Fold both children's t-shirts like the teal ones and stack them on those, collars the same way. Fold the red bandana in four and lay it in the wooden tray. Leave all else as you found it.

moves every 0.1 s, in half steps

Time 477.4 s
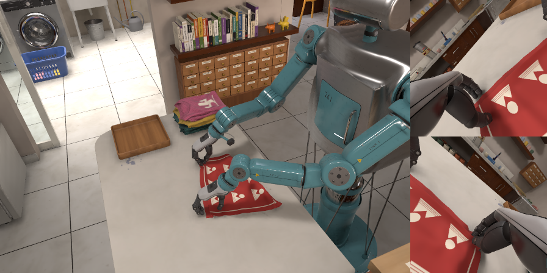C538 R484722494499600500401499489000t515545622i522556625m504552623e560685548 L491722433500600501599500511047t515484624i521422625m504422625e586671420

L500508500
L500510500
Lt500501501
hold
Lm500499501
Lm500499500
hold
Lt500498500i500502500m500502500
Lt501495500i500503500
L502510499t501486498i499508499m500505499
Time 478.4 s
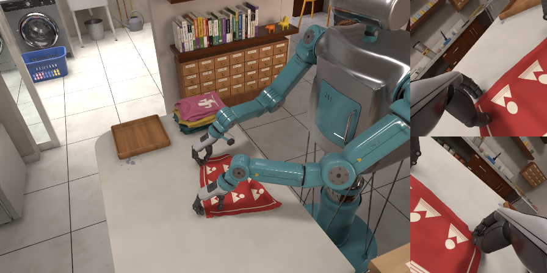C538 R484722494499600500401499489000t515545622i522556625m504552623e560685548 L491722433500600501599500511044t515483625i521424625m504423625e586670420

L502508499t502475494i499515497m500508498
Lt503469491i499518495m500511497
Lt502479494i500514497m500509499
L500506500t500494499i500505500
Lt499505503i500499502m500502501
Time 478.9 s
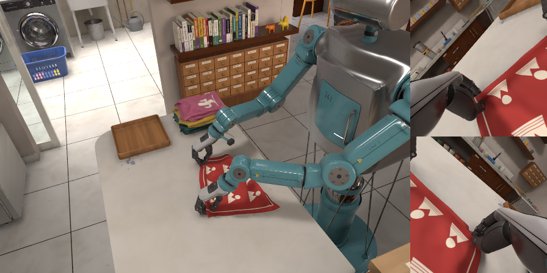C538 R484722494499600500401499489000t515545622i522556625m504552623e560685548 L491723433500600501599500511003t517456619i521441623m504435623e587671420

L500506500t499507503m500501501
L502508499t499507503i500498501m500501501
Lt499506503i500497502
Lt499505503i500496502
L502510499t500505502m500500501
Lt500507502i501495501m500498501
Lt499511502i501492501m500496501
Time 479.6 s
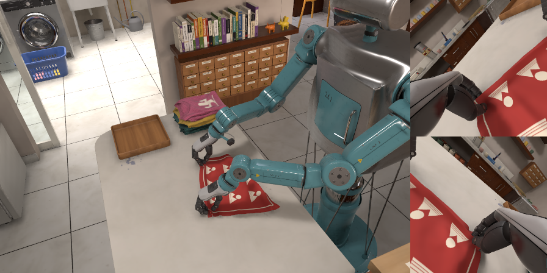C538 R484722494499600500401499489000t515545622i522556625m504552623e560685548 L491723433499600501599501511010t516463622i521440624m504436624e587671420

L503510501t499513502i501491501m500494501
Lt499513502i500492501m500494501
Lt500513502i500494501m500495501
L502510499t500512502i500495501
Lt501511501
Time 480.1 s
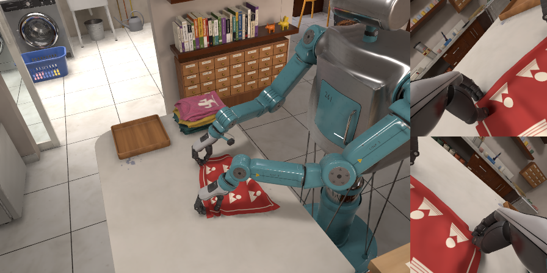C538 R484722494499600500401499489000t515545622i522556625m504552623e560685548 L491722433499600501599501511029t515473624i521429625m504430625e587671420

L503510498t501504501i500501500m500501500
Lt501496500i500503500
Lt501489498i500507499m500503499
L502510499t501483496i499510497m500505498
Lt502481495i499511497m500506498
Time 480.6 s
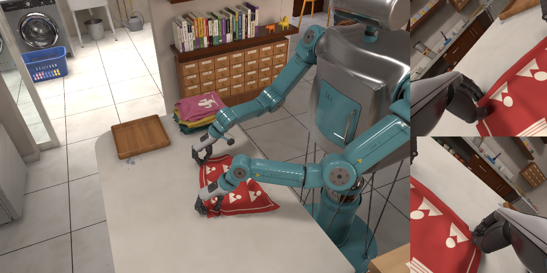C538 R484722494499600500401499489000t515545622i522556625m504552623e560685548 L492723433500600501599500511019t516467623i521434625m504432624e587671420

Lt501485495i499510497m500505498
Lt501488496i500508498m500505499
L502504499t501491497i500507498m500505500
L502506499t500494498
Lt500496499i500506499
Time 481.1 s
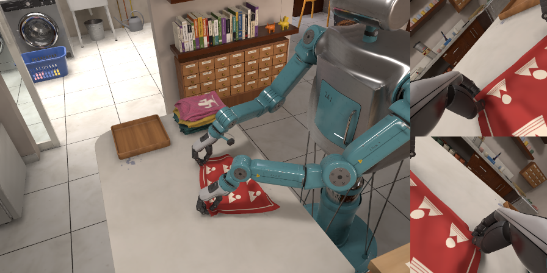C538 R484722494499600500401499489000t515545622i522556625m504552623e560685548 L492723433499600501599500511000t517455620i521440623m504440623e587671420

L500508500t499500501i500504500
Lt499503502i500502501m500499501
Lt499503502i500501500
L503510501t499503501
Lt500500501i500501500m500501500
Lt501491497i500507498m500504499
L504508499t502482492i500513496m500507498
Lt503480490i499515494m500508497
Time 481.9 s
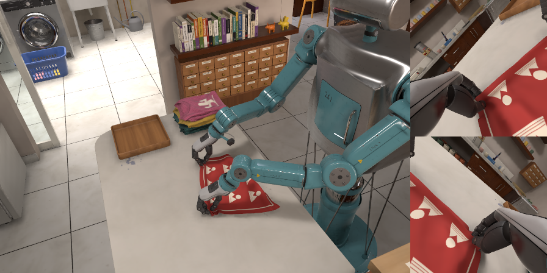C538 R484722494499600500401499489000t515545622i522556625m504552623e560685548 L492723433499600501599501511000t516456622i521443624m504442624e587671420

Lt502480490i499515494
hold
L502510499i499515494m501506498
Li499516494
hold
L503508498t503479490m501507497
Li499516493
hold
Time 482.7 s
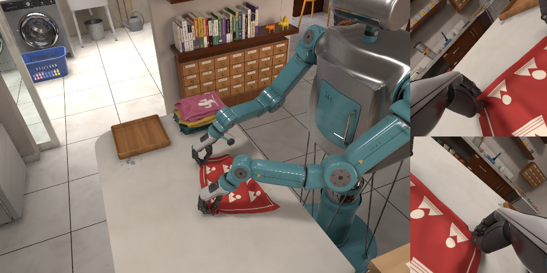C538 R484722494499600500401499489000t515545622i522556625m504552623e560685548 L492723433499600501599501511000t516456622i521443624m505443624e588672420

L502510499
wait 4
R501504502 L502504499
R503498501 L503496498499498498500
R504486502500500500500 L504484499497498499500
R506474501499498503500 L506472501498498501500m500507497
R507466500 L507466500499498503500
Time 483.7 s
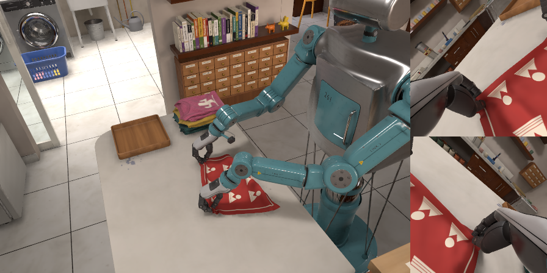C538 R485719495499600500401499489000t515545622i522556625m504552624e560685549 L493720433499600500599501512000t516456622i521443624m505444624e588672419

R509464499499498503500 L507464500499498503500
R509462499499498503500 L508462502498498504500i499517493
R510464501501498504500 L511460502498498504500
R510464501501498504500 L513462501499498503500t503478489
R513464501 L516464502499498503500
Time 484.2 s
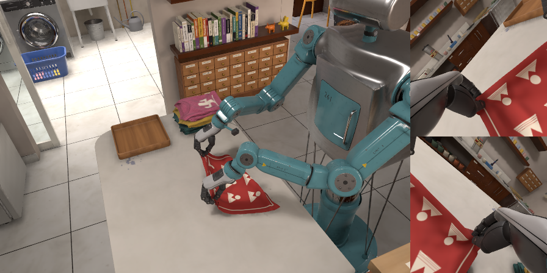C538 R487710495495600500401495487000t515545622i522556625m504552624e560685550 L495709433496600498599504514000t515455622i519443625m504445624e591674417

R514464500499498503500 L517466503501498504500
R514466500499498506500 L517466503501498504500e507500478
R513470501 L517468501499498503500e505494471
R511474502499500503500 L516472502499500503500e504496476
R508480502499500503500 L513480501499500503500e506500487
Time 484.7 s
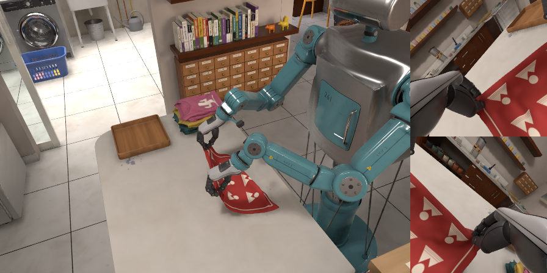C538 R491701495492600499401492486000t515545622i522556625m504552624e560685552 L500701434492600498599508515000t515455622i519443625m504445624e593674412

R508486502 L509486503
L506494501
hold
hold
hold
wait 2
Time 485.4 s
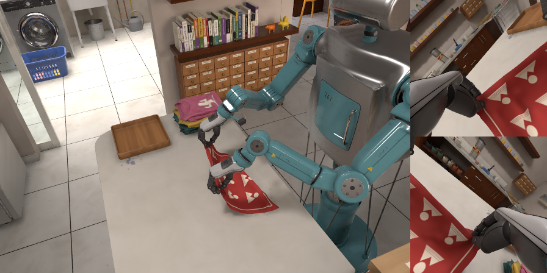C538 R492699495491600499401491486000t515545622i522556625m504552624e560685552 L501699434491600498598509515000t515455622i519443625m504445624e593674411

R502494499501498502500 L503494501
R503488498499496503500 L506488498501498502500
R506482498499496503500 L511484498501498504500
R509478499499496503500 L513480498501498504500e507498481
R511470498498496504500 L517472501501498504500e503490472
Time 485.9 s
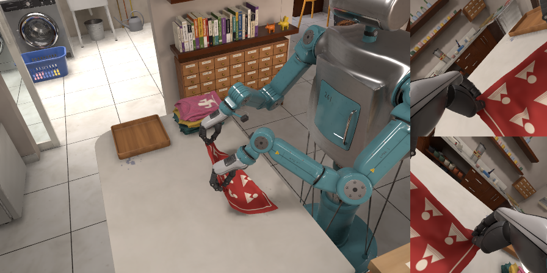C538 R493695495489599498402489483000t515545622i522556625m504552624e560684552 L503695434489599498598512516000t515455622i519443625m504445624e594675409

R512466497498494504500 L521466499501498504500e504492473
R517460496499492506500 L523464499501498504500
R517458496497492507500 L525460498501496504500
R517454496497492507500 L527458497501496504500
R517454496498492504500 L528458499502498506500
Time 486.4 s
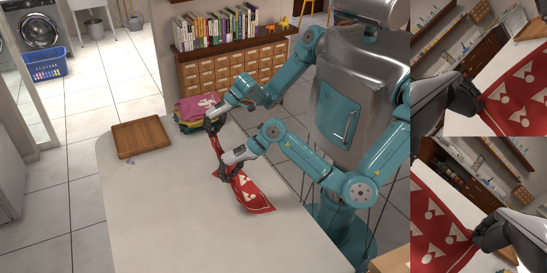C538 R497684494484599495404483476000t515545622i522556625m504552624e559684553 L510685434484599498597516519000t515455622i519443625m504445624e596674404

R517454496498492504500 L526458500502498506500
R516454495498492504500 L526458500501496504500
R517454496497494507500 L526458500501496504500
R517452496497494507500e483486499 L528458499499496506500
R517452496498492504500 L527458497499496506500
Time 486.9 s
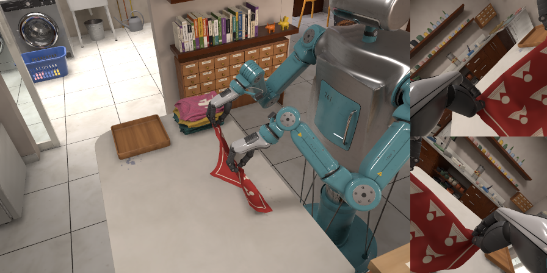C538 R501671493480597491407478471000t515545622i522556625m504552624e555681552 L517673434478598498595522522000t515455622i519443625m504445624e597674402

R514452496498492504500m501493497 L525458498499496506500
R514454496498494504500 L526458500501496504500
R515452497499494506500 L526458500501496504500
R517452496498494504500 L527458501499496506500
R516452495498494504500 L527458501498496504500
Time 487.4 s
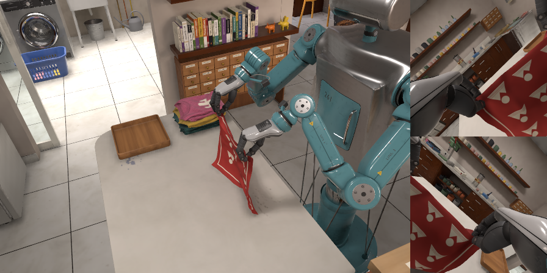C538 R505659492476596488410474466000t515545622i522556625m504552624e550677549 L523662434473596497593527525000t515455622i519443625m504445624e596672402

R514454496498494504500 L526462500499496503500
R512460497499494503500 L522466497499496503500
R511466498499496503500 L519470500499496503500
R508472497499496503500 L514476500499498503500
R506478498 L512482500499498503500
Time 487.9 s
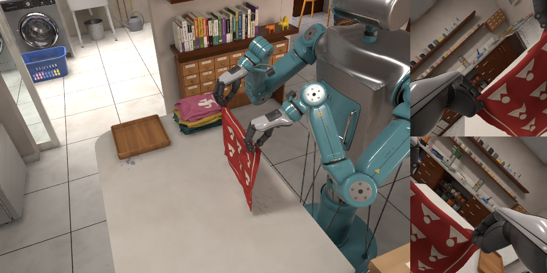C538 R508649491474596486412471462000t515545622i522556625m504552624e545672545 L528654434471596495591529528000t515455622i519443625m504445624e593669402

R504484499498498501500e487486502 L509486499
R502492499e492490505 Le494492494
R500496500 L501498502
hold
hold
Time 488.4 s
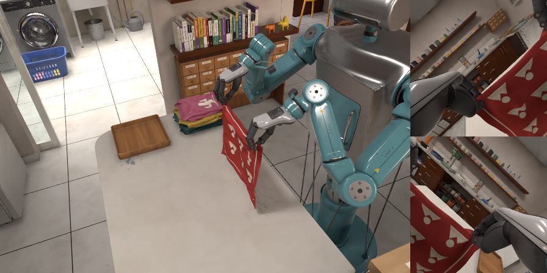C538 R509648491474595485412470462000t515545622i522556625m504552624e543670545 L529653434470595495591530528000t515455622i519443625m504445624e592668401

hold
hold
hold
hold
hold
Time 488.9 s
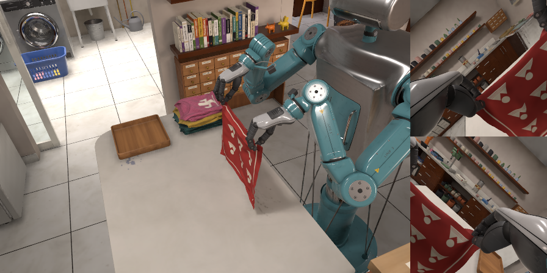C538 R509648491474595485412470462000t515545622i522556625m504552624e543670545 L529653434470595495591530528000t515455622i519443625m504445624e592668401

hold
hold
hold
hold
hold
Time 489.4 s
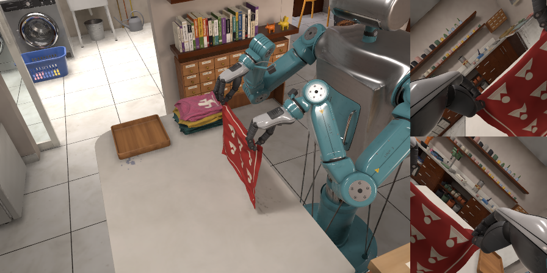C538 R509648491474595485412470462000t515545622i522556625m504552624e543670545 L529653434470595495591530528000t515455622i519443625m504445624e592668401

hold
hold
hold
hold
hold
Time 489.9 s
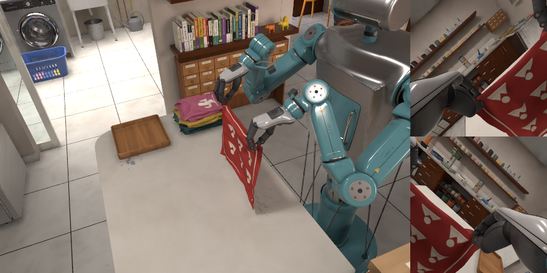C538 R509648491474595485412470462000t515545622i522556625m504552624e543670545 L529653434470595495591530528000t515455622i519443625m504445624e592668401

hold
hold
hold
hold
hold
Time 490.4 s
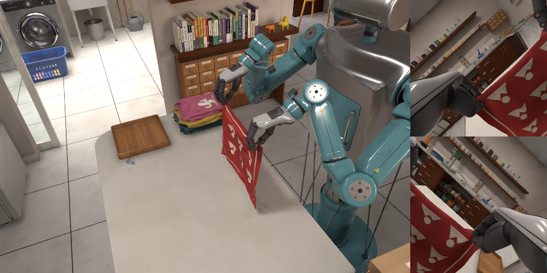C538 R509648491474595485412470462000t515545622i522556625m504552624e543670545 L529653434470595495591530528000t515455622i519443625m504445624e592668401

hold
hold
R500504500 L500504500498500501500
R500510500499500503500 L500508500
R500514500 L500512500499500503500
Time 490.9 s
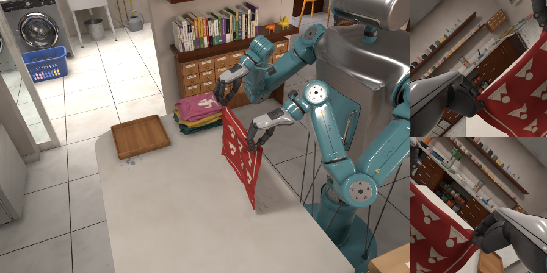C538 R508649491473595485413469462000t515545622i522556625m504552624e544671546 L529654434470595494591531528000t515455622i519443625m504445624e592668401

R498518501499500503500 L497516499499500503500
R497522499 L497520499
R497524499498500501500 L496522498498500501500
R494526499 L493526497
R492530498 L491528497
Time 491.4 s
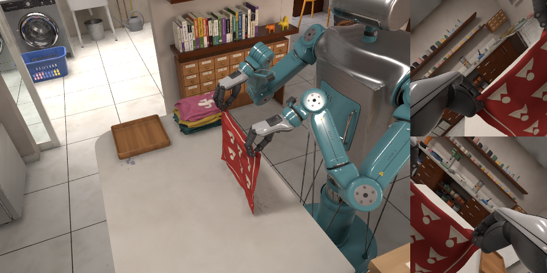C538 R507655490472595484413468463000t515545622i522556625m504552624e548675549 L528660433469595493591532528000t515455622i519443625m504445624e596672400

R486532497 L485528495501500497500
R482532495501500497500 L481528493502500496500
R478530493502500496500 L477528491502500496500
R475530490503500493500 L476530492502500496500
R475530490 L476528492501500494500
